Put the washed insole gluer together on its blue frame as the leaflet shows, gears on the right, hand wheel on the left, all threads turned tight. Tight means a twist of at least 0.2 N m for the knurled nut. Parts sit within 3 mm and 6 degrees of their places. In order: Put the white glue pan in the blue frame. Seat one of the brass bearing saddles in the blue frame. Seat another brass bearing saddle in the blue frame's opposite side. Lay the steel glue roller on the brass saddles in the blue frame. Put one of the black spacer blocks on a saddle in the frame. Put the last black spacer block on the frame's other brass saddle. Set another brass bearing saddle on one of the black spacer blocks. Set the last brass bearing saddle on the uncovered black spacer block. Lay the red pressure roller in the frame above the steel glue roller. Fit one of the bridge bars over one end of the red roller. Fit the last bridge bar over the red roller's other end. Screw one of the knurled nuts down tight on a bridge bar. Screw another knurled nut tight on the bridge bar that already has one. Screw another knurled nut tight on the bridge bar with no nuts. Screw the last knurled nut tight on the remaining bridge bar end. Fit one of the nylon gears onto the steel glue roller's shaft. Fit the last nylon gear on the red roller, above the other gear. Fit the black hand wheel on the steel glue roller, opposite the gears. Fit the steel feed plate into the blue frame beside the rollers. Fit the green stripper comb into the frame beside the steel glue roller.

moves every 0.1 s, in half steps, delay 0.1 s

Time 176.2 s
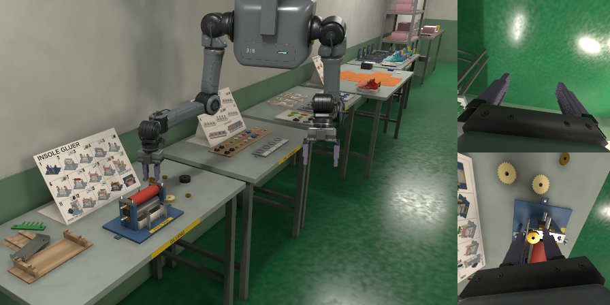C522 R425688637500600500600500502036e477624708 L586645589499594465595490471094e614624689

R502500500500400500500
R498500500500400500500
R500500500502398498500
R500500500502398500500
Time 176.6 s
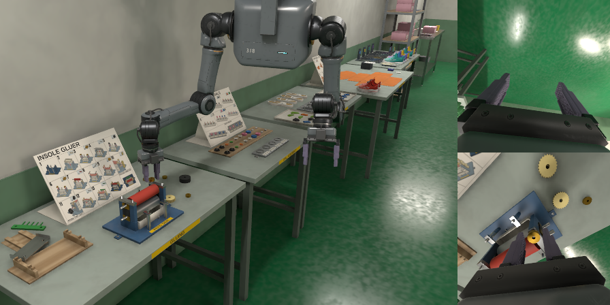C522 R425688637500600500569500572036e471623706 L586645589499594465595490471094e614624689

R500500498500400500500
R500500500500400498500e483496495
R500500500500406498474e502500498
R502502502500444500500
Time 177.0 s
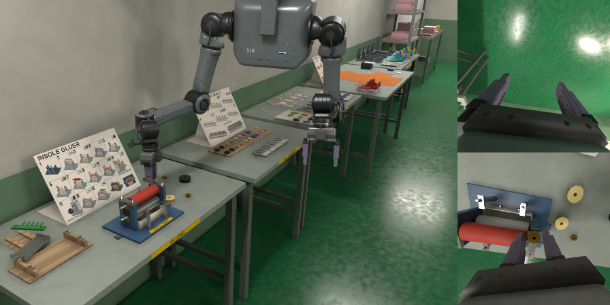C522 R425688637500600500500500600036e467622705 L586645589499594465595490471094e614624689

R500500502500482500500
hold
hold
hold
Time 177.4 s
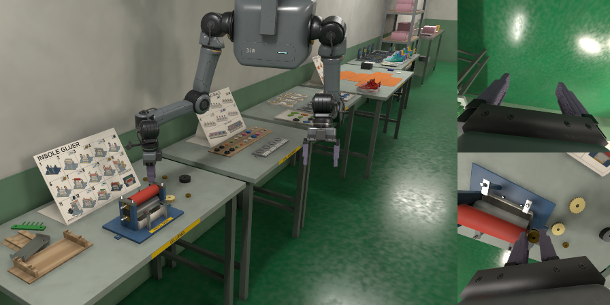C522 R425688637500600500492500600024e466622705 L586645589499594465595490471094e614624689

hold
hold
R500500500500544500500
R500502500500588500500
R500502500500602500500
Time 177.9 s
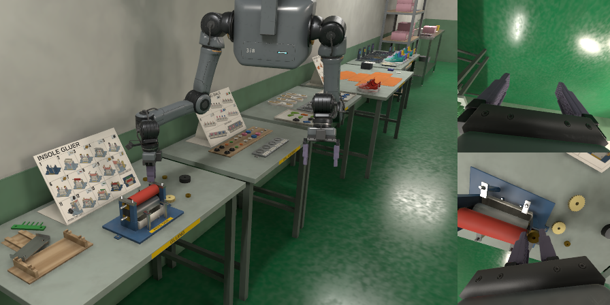C522 R425688637500600500516500599024e470623706 L586645589499594465595490471094e614624689

R500502500500604500500
R500502500500606500500
R500502500500606498500
R500502500500604498500
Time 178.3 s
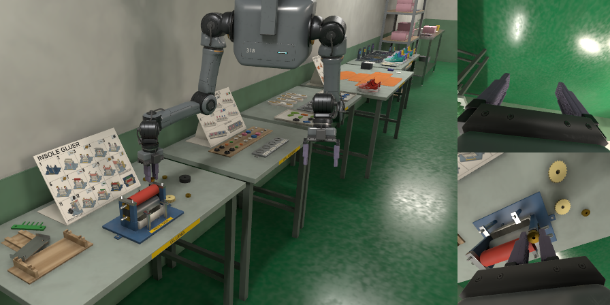C522 R425688637499600500581500558024e475624708 L586645589499594465595490471094e614624689

R500502500500604500500
R500502500500604500500
R500502500498604500500
R500502500498604500500
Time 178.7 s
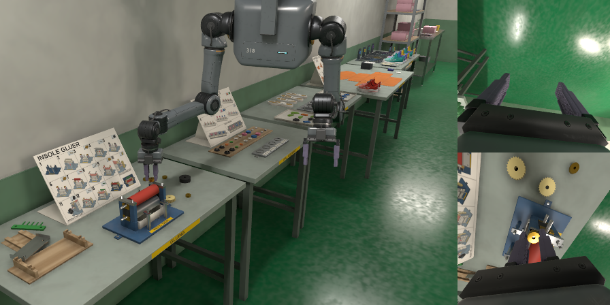C522 R425688637500600500598500482024e478624709 L586645589499594465595490471094e614624689

R500502500500604500500
R500502500500602500500
R500502500500602500500
R500502500500604500500
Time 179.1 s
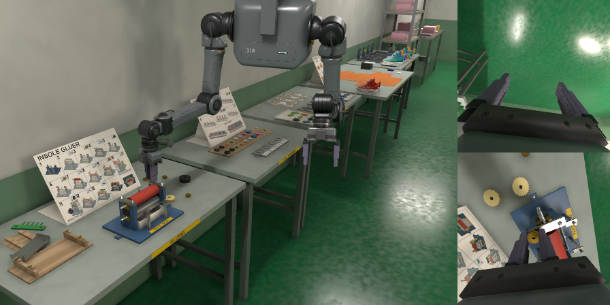C522 R425688637500600500556500417024e479624709 L586645589499594465595490471094e614624689

R500502500498604500500
R500502500498604500500
R500502500500604500500
R500502500500602500500
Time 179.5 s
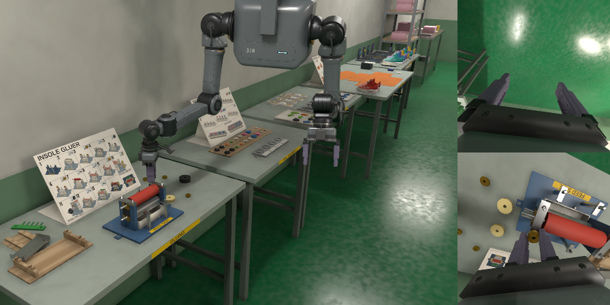C522 R425688637500600500479500402024e479624707 L586645589499594465595490471094e614624689

R500502500498602500500
R500502500498604500500
R500502500500604500500
R500502500500602500500
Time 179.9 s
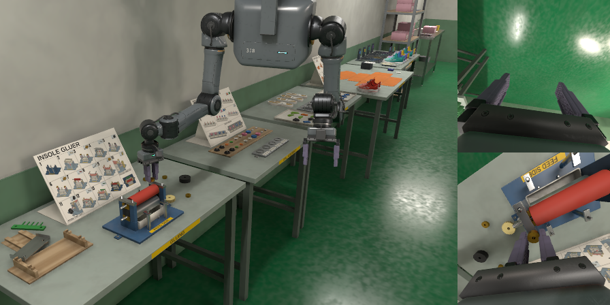C522 R425688637500600500415500447024e479623702 L586645589499594465595490471094e614624689

R500502500498602500500
R500502500498602500500
R500502500500602500500e504492467
R500502500500604500500e501496482
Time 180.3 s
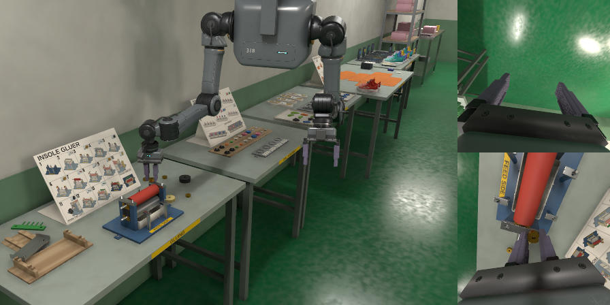C522 R425688637500600500403500523024e479622695 L586645589499594465595490471094e614624689

R500502500500596500512e501500496
R500502500500558500500
R500502500500520500500
hold
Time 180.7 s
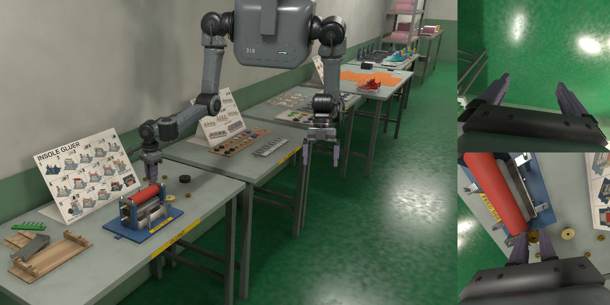C522 R425688637500600500430500572024e479622694 L586645589499594465595490471094e614624689

hold
hold
R500498498500492500500
R500500498500456500500
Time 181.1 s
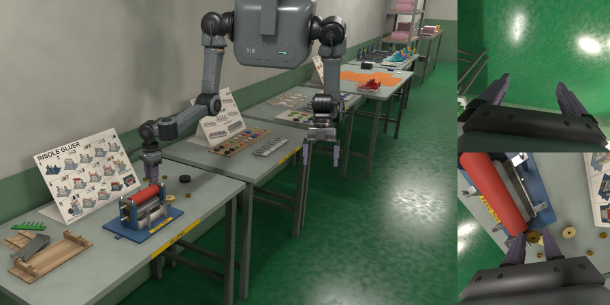C522 R425688637500600500430500571036e479622694 L586645589499594465595490471094e614624689

R500500500500416500500
R500500502500400500500
R498500502500398500500
R500500500500400500500
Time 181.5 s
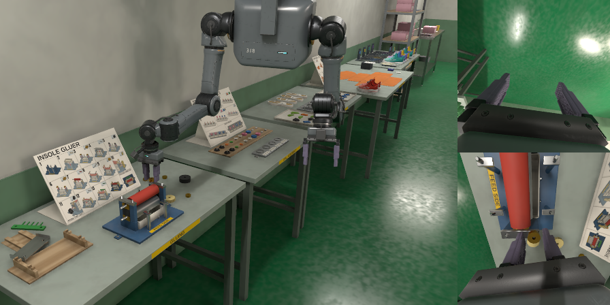C522 R425688637500600501401500517036e479623701 L586645589499594465595491471094e614624689

R500500500498400500500
R500500500498400498500
R500500500500400498500
R500500500500400500500
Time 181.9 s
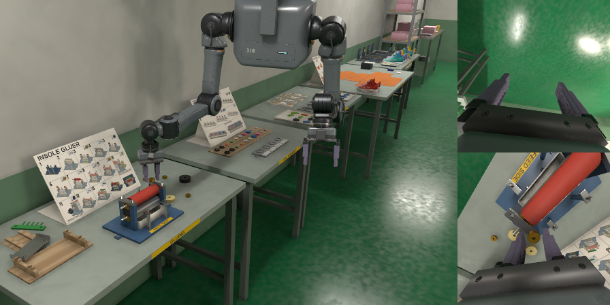C522 R425688637500600500413500451036e479624705 L586645589499594465595491471094e614624689

R500500500500398500500
R500500500500398500500
R500500500500400500500
R500500500500400500500
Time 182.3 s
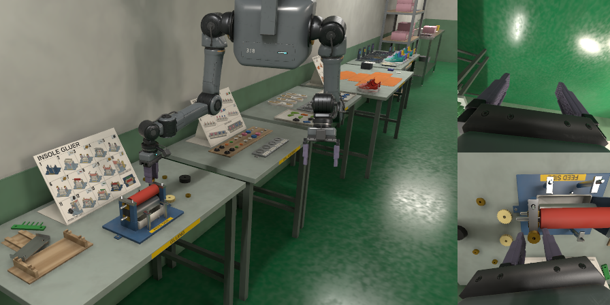C522 R425688637500600500484500401036e480624709 L586645589499594465595491471094e614624689

R500500500500400500500
R500500500500400498500
R500500500500400498500
R500500500500398500500
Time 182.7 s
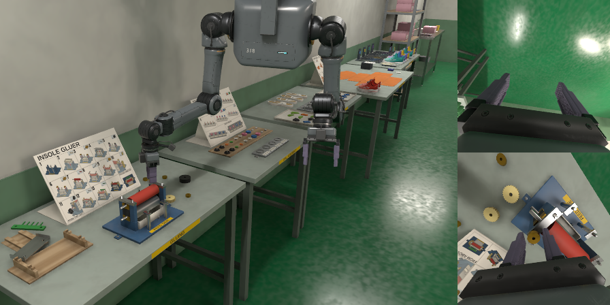C522 R425688637500600500549500413036e479624709 L586645589499594465595490471094e614624689

R500500500500398500500
R500500500500400500500
R500500498500400500500e480498490
R500500500500400500500
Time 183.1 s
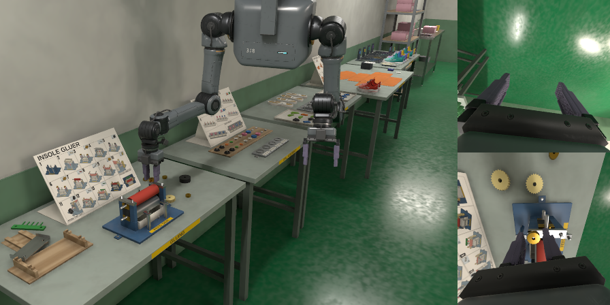C522 R425688637499600500599501483036e476624709 L586645589499594465595490471094e614624689

R498498500500398500500
R500500500502400500500
R500500498502400500500
R500500498500398498500
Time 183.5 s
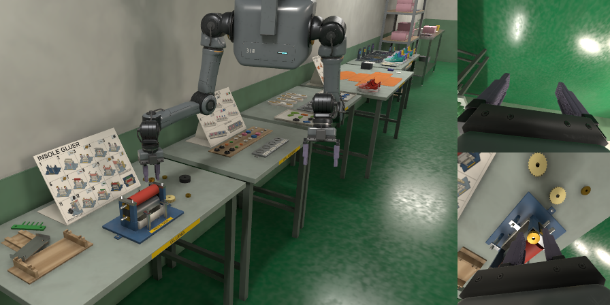C522 R425688637499600500582501558036e470623707 L586645589499594465595490471094e614624689

R500500502500400498500
R500500500500400500500e475492495
R500500500502406500500e489496498
R500500500502442500500
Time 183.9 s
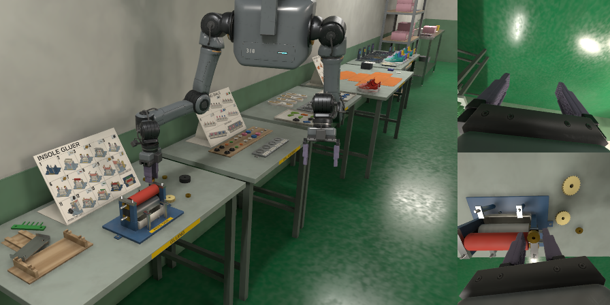C522 R425688637499600500517500598036e465622705 L586645589499594465595491471094e614624689

R502500500
R500500500
R502502500500500498474
R500500500
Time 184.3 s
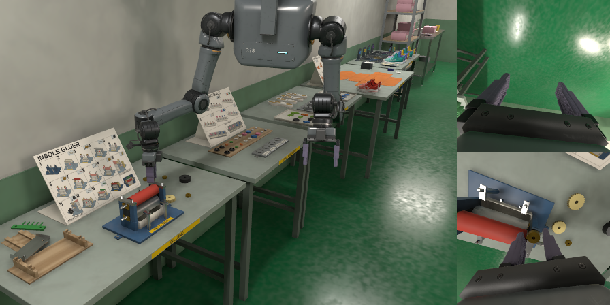C522 R425688637500600500501500600036e465621705 L586645589499594465595490471094e614624689

hold
R500500500
hold
hold
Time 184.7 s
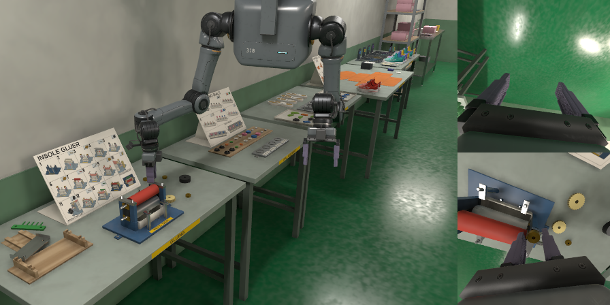C522 R425688637500600500501500600025e465621705 L586645589499594465595490471094e614624689

hold
hold
R500500500500546502500
R500500500500590502500
R500500500498602500500
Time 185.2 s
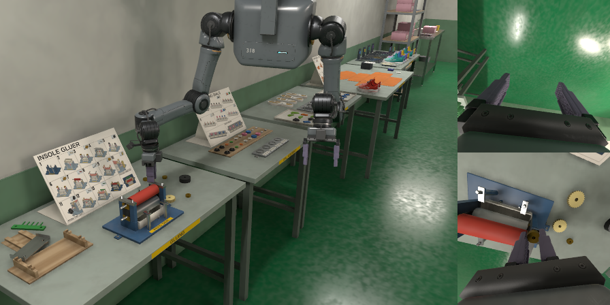C522 R425688637500600500515500599024e467622705 L586645589499594465595491471094e614624689

R500500500498604498500
R500500500500606500500
R500500500500604500500
R500500500500604500500
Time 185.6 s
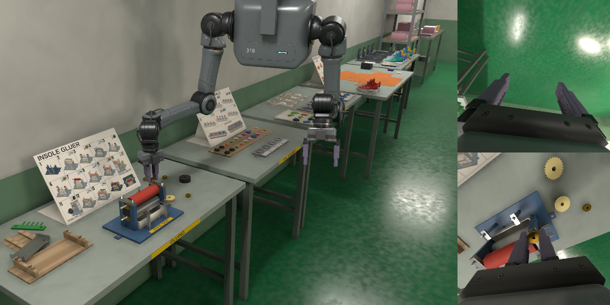C522 R425688637499600500586500551024e475624708 L586645589499594465595490471094e614624689

R500500500500604500500
R500500500498604500500
R500500500498604500500
R500500500500602500500
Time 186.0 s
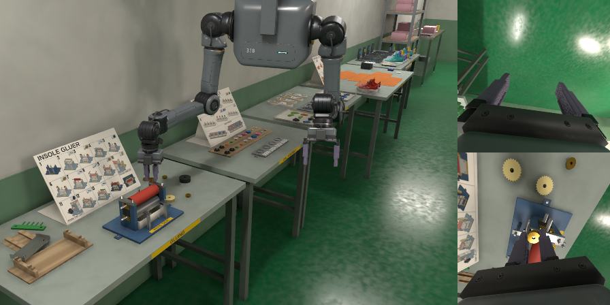C522 R425688637499600500596501473024e478624709 L586645589499594465595490471094e614624689

R500500500500602498500
R502500500498604500500
R502500500498602500500
R502500500500602498500
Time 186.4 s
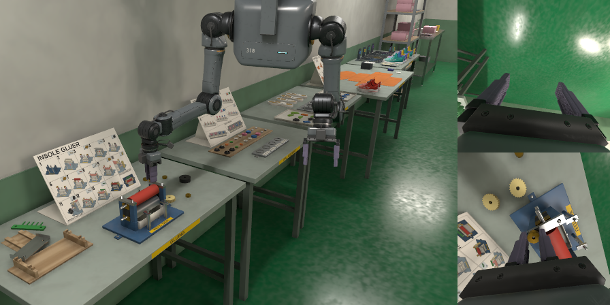C522 R425688637499600500556500417024e479624709 L586645589499594465595490471094e614624689

R502500500500602498500
R502500500500602500500
R502500500500604500500
R502500500500604500500
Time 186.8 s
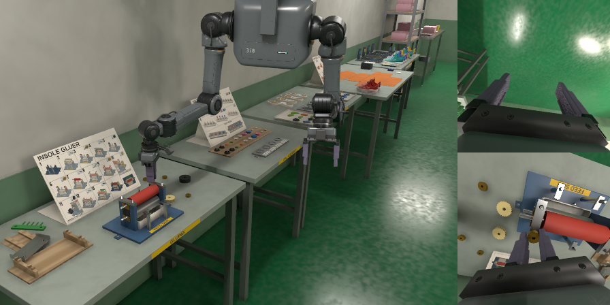C522 R425688637500600500471500404024e480624707 L586645589499594465595490471094e614624689

R502500500500602500500
R500500500500602500500
R500500500500602500500
R500500500500602500500
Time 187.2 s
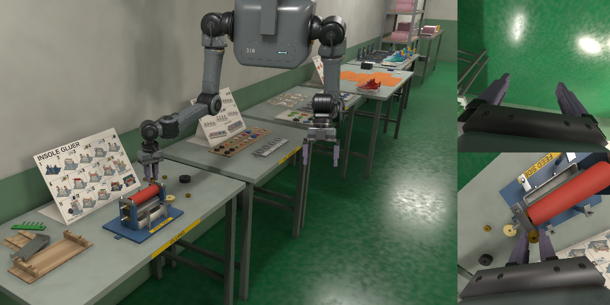C522 R425688637500600500411500454023e479623702 L586645589499594465595490471094e614624689

R500500500498602500500
R500500500498602500500
R500500500500602500500e504494467
R500500500500602500500e503496481
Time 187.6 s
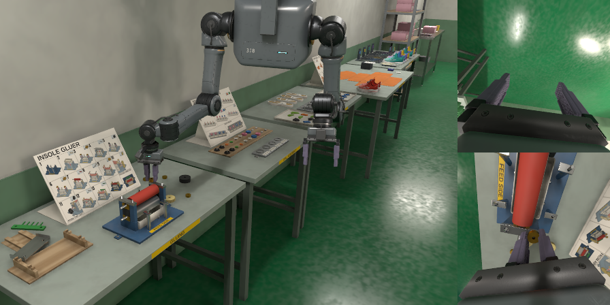C522 R425688637500600500402500522023e480622697 L586645589499594465595490471094e614624689

R500500500500596500513e501498494
R500500500500560500500
hold
hold
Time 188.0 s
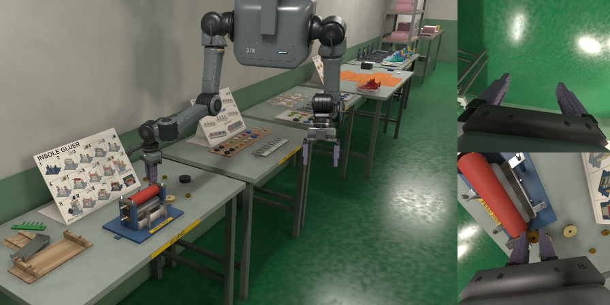C522 R425688637500600500437500578036e480621694 L586645589499594465595490471094e614624689

R500500500500492500500
R500500500500456500500
R500500500500418500500
R500500502500402500500
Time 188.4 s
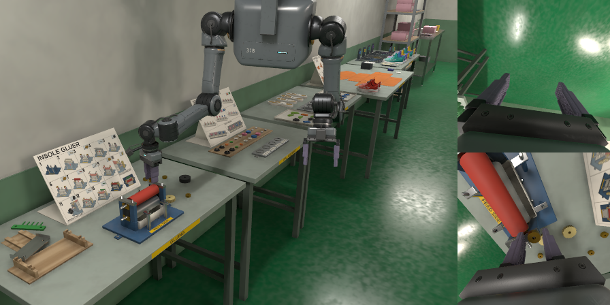C522 R425688637500600500420500561036e479622697 L586645589499594465595490471094e614624689

R500500500500398500500
R500500500500398500500
R500500500500398498500
R500500500500400498500
